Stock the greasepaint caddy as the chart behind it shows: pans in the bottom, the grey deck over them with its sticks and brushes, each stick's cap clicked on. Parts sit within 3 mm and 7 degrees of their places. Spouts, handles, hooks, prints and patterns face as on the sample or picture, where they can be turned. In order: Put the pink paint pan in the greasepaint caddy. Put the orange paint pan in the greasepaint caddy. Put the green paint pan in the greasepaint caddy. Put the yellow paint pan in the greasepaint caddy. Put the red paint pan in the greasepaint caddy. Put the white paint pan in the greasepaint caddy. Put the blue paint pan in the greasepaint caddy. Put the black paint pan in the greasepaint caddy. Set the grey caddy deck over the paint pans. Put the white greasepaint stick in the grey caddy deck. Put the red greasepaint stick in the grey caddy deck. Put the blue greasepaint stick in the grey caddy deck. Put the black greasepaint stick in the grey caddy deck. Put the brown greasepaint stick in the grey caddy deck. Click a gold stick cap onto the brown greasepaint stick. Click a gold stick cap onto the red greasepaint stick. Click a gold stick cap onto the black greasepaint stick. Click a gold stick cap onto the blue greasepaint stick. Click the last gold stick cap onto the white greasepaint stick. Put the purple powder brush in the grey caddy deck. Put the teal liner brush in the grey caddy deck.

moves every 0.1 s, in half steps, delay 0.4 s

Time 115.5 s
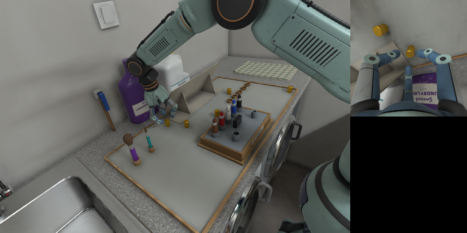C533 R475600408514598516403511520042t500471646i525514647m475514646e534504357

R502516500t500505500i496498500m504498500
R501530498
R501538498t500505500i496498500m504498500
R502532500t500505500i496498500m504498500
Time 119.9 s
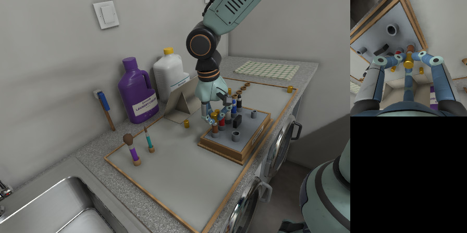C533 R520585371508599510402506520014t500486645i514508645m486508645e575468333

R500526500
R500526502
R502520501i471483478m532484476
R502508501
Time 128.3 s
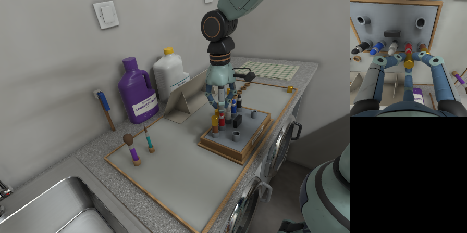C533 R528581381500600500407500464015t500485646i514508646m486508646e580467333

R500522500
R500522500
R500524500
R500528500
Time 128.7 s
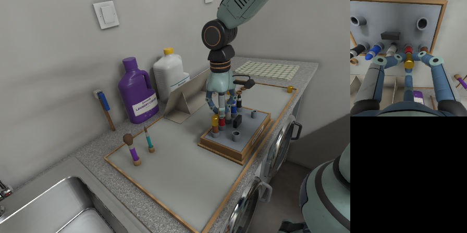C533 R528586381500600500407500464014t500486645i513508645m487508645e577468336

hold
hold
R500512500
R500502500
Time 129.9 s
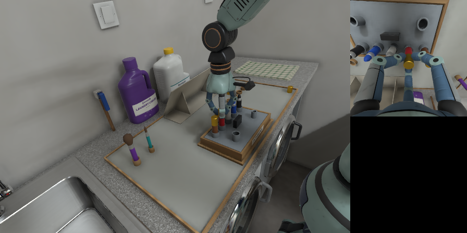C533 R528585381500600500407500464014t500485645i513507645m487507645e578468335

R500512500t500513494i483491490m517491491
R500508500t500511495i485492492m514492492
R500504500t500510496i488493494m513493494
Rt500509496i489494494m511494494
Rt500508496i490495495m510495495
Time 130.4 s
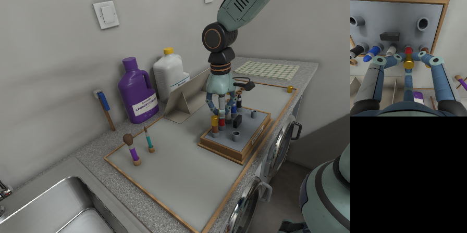C533 R528587381500600500407500464015t500485646i514507645m487507645e577468336

Rt500508497i491495496
Rt500506498i493496497m507497497
R500504500t500502499i497499499m502499499
R500506500t500499500i501501500m499500500
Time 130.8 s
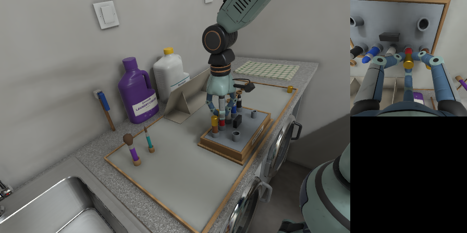C533 R528587381500600500407500464016t500484646i514507646m486507645e577468336

R500504500t500497500i502502500m497501500
R500500500t500495500i504502500m496502500
R500486500t500488500i510506500m489507501
R500470502t500491500i508505500m491506501
R501456506500502500500
R504452517500504500500
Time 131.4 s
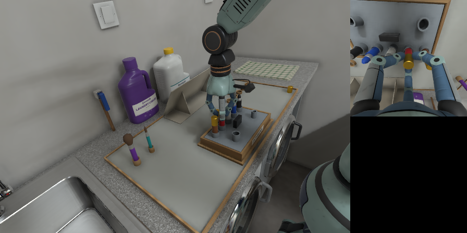C533 R528588381500600500407500464021t500481647i516509646m484508646e577469336

R515464544500510500500
R524480570500518500500
R529494592500524500500
R531500599502528500500
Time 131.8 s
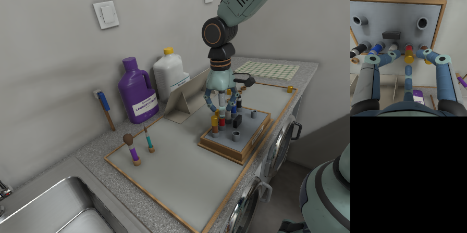C533 R528580382500600500406500465041t500472647i524514646m475514647e580467333

R534504603502532500500
R533506601502534500500
R532508597501536498500
R532508597502538500500
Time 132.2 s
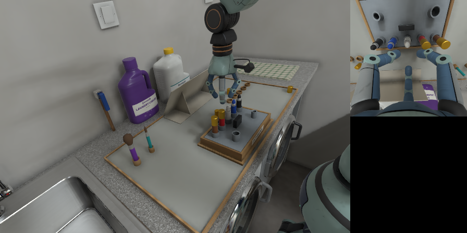C533 R533576398500600499402500479041t500471647i525514646m475514647e579469340

R532512595502538500500
R532516595502536500500
R532520595502536500500
R532524597502536500500
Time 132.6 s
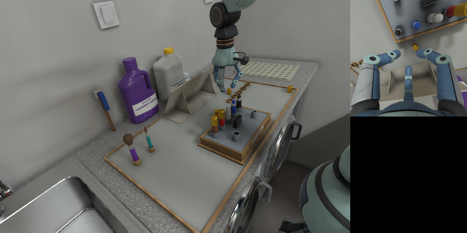C533 R541578419500600499400500505041t500471647i525514646m475514647e576474353

R530534596502534500500
R529544590500532500500
R525556576502526500500
R521566561502522500500
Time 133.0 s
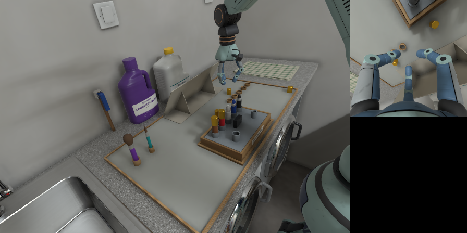C533 R549582443500600500406500535041t500471647i525514646m475514647e575483368

R511560534502514500500
R503548514502508500500
R501528504
R500512500
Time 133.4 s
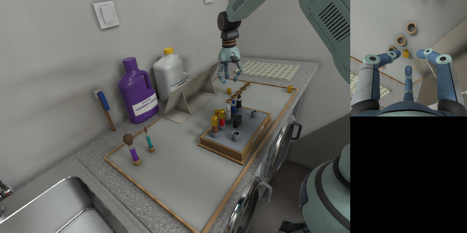C533 R554592458500600499415501552041t500471647i525514646m475514647e575496383

hold
hold
hold
hold
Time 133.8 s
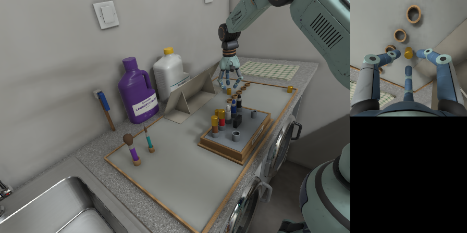C533 R555600462500600500418500557041t500471647i525514646m475514647e575500386

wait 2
R500514498t500505500i497498500m504498500
R500530498
R500536500t500505500i497498500m504498500
R500532500t500505500i496498500m504498500
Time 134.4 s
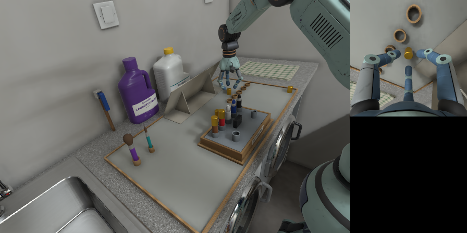C533 R555600462500600500418500557041t500472647i525514646m475514647e574500386

R500520500t500505500m504498500
Rt500505500i496499500m504497500
R500500500t500505500i496498500m504497500
Rt500505500m504497500
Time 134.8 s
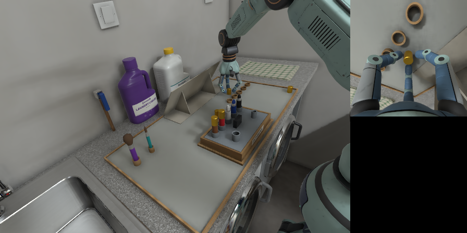C533 R555608462500600500418500557030t500479647i521511646m480512647e574502388

Rt500505500i497498500m505498500
Rt500505500i496498500m505498500
Rt500502499i497498499m504498498
Rt500506497i492495496m509494495
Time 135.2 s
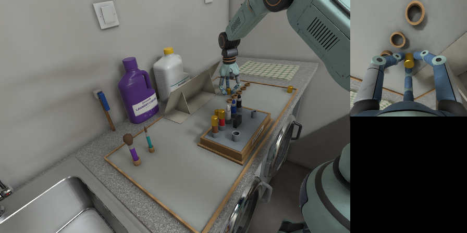C533 R555608462500600500418500557020t500484647i517510646m484509647e574503388

R500498500t500510494i487492492m513491491
R500486500i486493492m513492492
R501470498500502500500i487494493
R500446492
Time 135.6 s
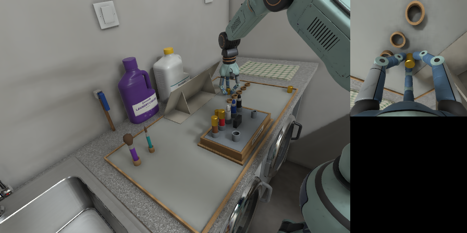C533 R555608462500600500418500557017t500486647i516509647m486509647e574503388

R500426482500504500500
R497416462500506500500
R496418441500506500500
R493428423498506500500
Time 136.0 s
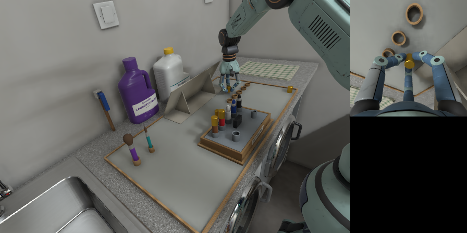C533 R555601461500600500418500558016t500486646i515509646m486508646e574499386

R494442411498506500500
R492458403498508500500
R492468395500508498500
R492478395500506498500
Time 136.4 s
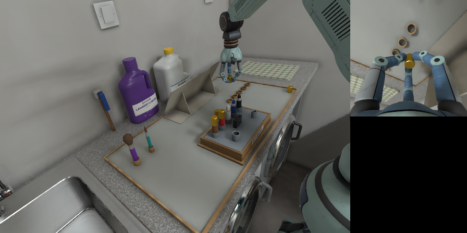C533 R554583447500600500421500562016t500486646i515509646m486508646e576486373

R492486393498506500500
R492492401498506500500
R494498411
R496510435498502500500
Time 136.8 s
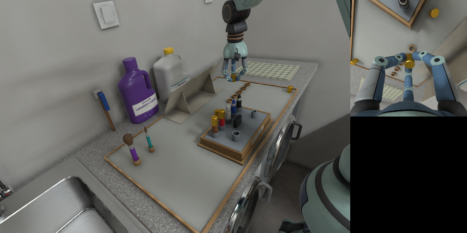C533 R552577424500600501425499566016t500486646i515509646m486508646e579474354

R497520464498502500500
R499516486
R499508496
hold
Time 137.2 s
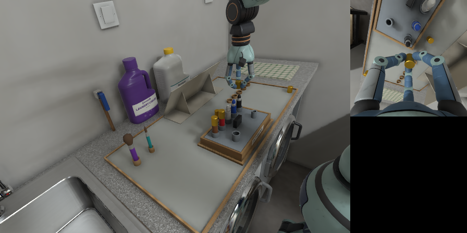C533 R551577408500600501426499568016t500486646i515509646m486508646e583468341

hold
hold
R500510500t500512493i484492491m516490490
R502518500t500521487i474486482m526485481
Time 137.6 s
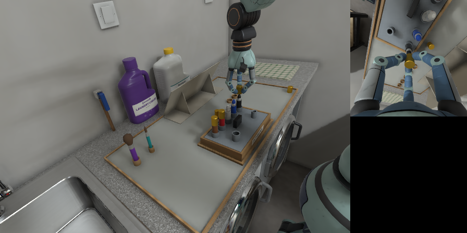C533 R551579406500600500427500568016t500486646i515509646m486508646e582468341

R502522500t500525484i469483476m531482475
R502524500t500525484i468483475m532481474
R500524498
R500522500i469483476
R500522500i469484477m533482474
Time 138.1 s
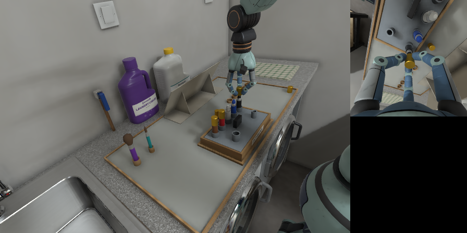C533 R551582406500600500427500568015t500487645i515509645m486508646e582469342

R500524500
R500524500
R500526500i470484477
R498524500
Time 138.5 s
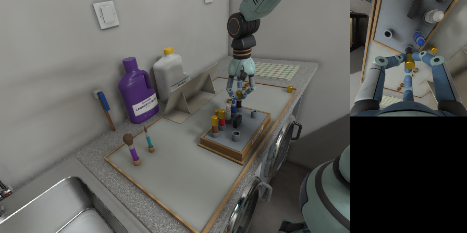C533 R551587406500600500427500568014t500488645i514508645m485507646e580470345

R498520500
R498510500
R498500500
R499492502
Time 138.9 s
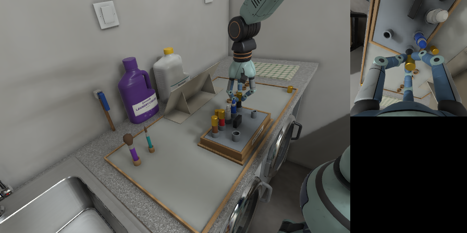C533 R551588406500600501427499568013t500489644i515506644m485507645e580470345

R499486502
R500484500
hold
hold
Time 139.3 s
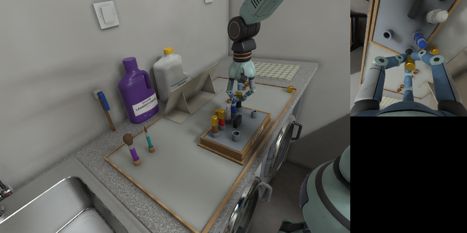C533 R551587406500600500427500568013t500489644i515506644m485507646e580470345

hold
R500506500t500518490i475489484m528485481
R500514500t500514493i480492489m522488486
R500514500t500511495i483494492m519490489
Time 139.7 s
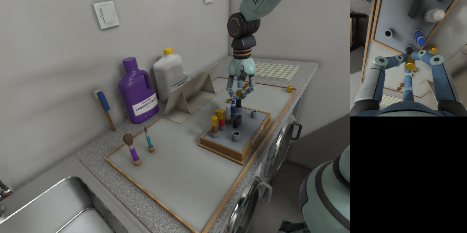C533 R551585406500600500427500568013t500489644i515506644m485507646e581470344

R500508500t500509495i486495493m516491491
R500504498t500508496i488496494m514493492
Rt500507497i489497495m512493494
Rt500506497i490497496m511494494
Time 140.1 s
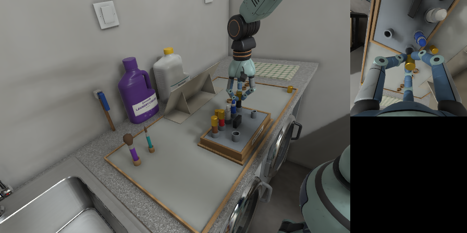C533 R551587406500600500427500568014t500488645i515506645m485507646e580470345

Rt500504498i493499497m508496496
Rt500503498i494499498m506497497
Rt500501499i498499499m502499499
R500506502t500499500i501500500m499500500
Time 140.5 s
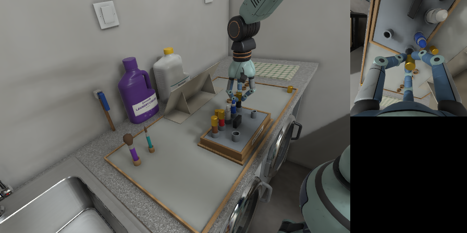C533 R551588406500600500427500568016t500487645i516507645m484508646e580470345

R500504502t500497500i503501500m498501500
R500500500t500495500i504503500m496502500
R500484500t500485501i511508501m490507500
R500470500t500487501i508507501m493505500
R505454503500498500500i504504501
R514448507500494500500
R536462520500488500500i499501500m500501500
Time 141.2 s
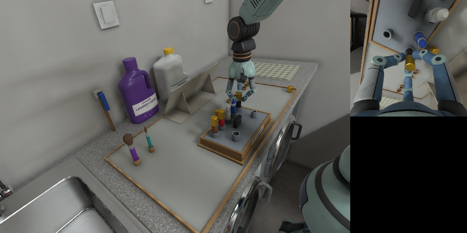C533 R551588406500600500427500568024t500483645i520508645m481509646e580470345

R560482534500482500500
R580498546498476499500
R589502550500470498500
R591504552500464500500
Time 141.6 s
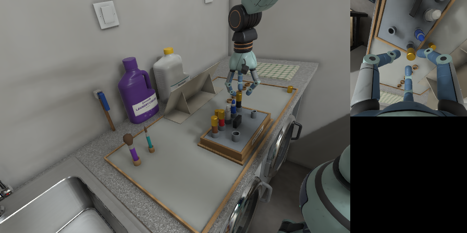C533 R555577408500600500424499564042t500471646i526514646m475514646e584468340

R588504548500464500500
R584506547502464500500
R580508546502464500500
R580510546501462498500
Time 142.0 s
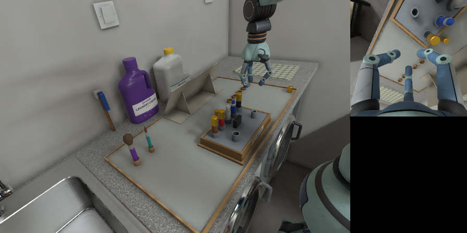C533 R571577417500600500413500549041t500471646i525515646m475514646e587469346

R579514544501462498500
R581518546500462500500
R581520546500464500500
R582528548501464498500
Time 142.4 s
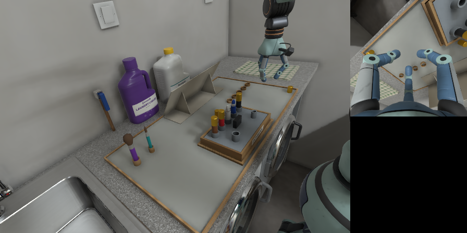C533 R591579429499600500402499521041t500471646i525515646m475514646e591472354

R584538547501466498500
R574550541502470500500
R558560533502476500500
R536556520502482500500
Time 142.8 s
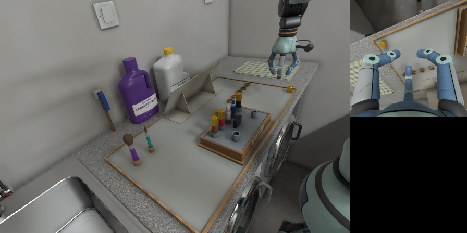C533 R607582437499600499400499496041t500471646i525515646m475514646e597477365

R515546509500490500500
R502528501
R500512500
hold
